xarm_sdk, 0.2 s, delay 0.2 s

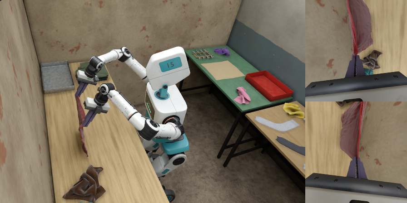R 597 -115 1156, 49 6 -87, 86 11 50, 4. L 565 143 1156, 49 6 -87, -86 -10 -50, 3. Base. Camera 550 1067 2134, -28 -70 -66, -96 27 11
right.set_servo_cartesian([596.5, -115.3, 1156.0, 150.2, 0.0, 97.0])
right.set_gripper_position(26)
left.set_servo_cartesian([565.4, 142.6, 1155.7, -150.1, 0.2, -83.1])
left.set_gripper_position(23)
base.move(0.0, 0.0, 0.0)

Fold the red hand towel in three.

right.set_servo_cartesian([602.5, -114.3, 1112.3, 152.4, -0.1, 96.8])
right.set_gripper_position(41)
left.set_servo_cartesian([571.0, 144.3, 1112.6, -152.2, 0.1, -83.4])
left.set_gripper_position(0)
base.move(0.0, 0.1, 0.0)
